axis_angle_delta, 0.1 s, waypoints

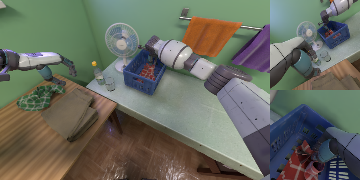R 936 -148 833, -12 4 -99, 86 -49 -13, 0, tips 21 44 154, 30 63 155, 4 64 155. L 548 327 1057, 15 -8 -98, -85 49 -17, 40, tips 22 -28 153, 30 -88 154, 6 -88 155. Base. Head 0 52. Camera 212 0 1384, 62 0 -78, 0 -100 0

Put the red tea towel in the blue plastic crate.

right position: 0.2 -0.1 -0.5; rotation: 0.41 -0.82 0.41 1.2; gripper: 0.0; thumb: 0.5 4.1 -1.8; index: -0.2 -2.4 -1.2; middle: 0.2 -1.3 -0.7
left position: 0.0 0.0 0.0; rotation: -0.11 0.57 -0.81 0.9; gripper: 4.0; thumb: 0.0 0.0 0.0; index: 0.0 0.0 0.0; middle: 0.0 0.0 0.0
base: 0.0 0.0 0.0
head: -0.9 -0.4
